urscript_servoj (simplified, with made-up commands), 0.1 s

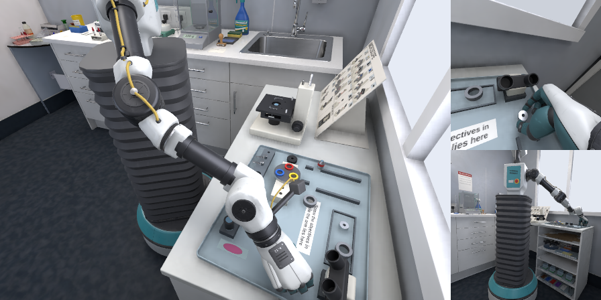R joints -1 52 51 34 -28 67, 332 -748 841, 33 9 -94, 26 -97 0, 11, tips 15 27 124, 15 63 126, 6 43 74, -10 40 66, -21 39 59. Torso joints 449. Base. Camera 152 -935 1382, 11 76 -65, 99 -16 -3
servoj([-0.0176, 0.9036, 0.8821, 0.5937, -0.4924, 1.1665])
rq_move(226)
set_thumb([0.015, 0.027, 0.124])
set_index([0.015, 0.063, 0.126])
set_middle([0.006, 0.043, 0.074])
set_ring([-0.010, 0.040, 0.066])
set_little([-0.021, 0.039, 0.059])
set_torso([0.449])
set_base([0.000, 0.000, 0.0000])

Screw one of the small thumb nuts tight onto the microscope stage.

rq_move(255)
set_thumb([0.016, 0.040, 0.121])
set_index([0.017, 0.051, 0.122])
set_middle([0.006, 0.043, 0.071])
set_ring([-0.010, 0.040, 0.063])
set_little([-0.020, 0.039, 0.056])
set_base([0.000, 0.000, 0.0001])
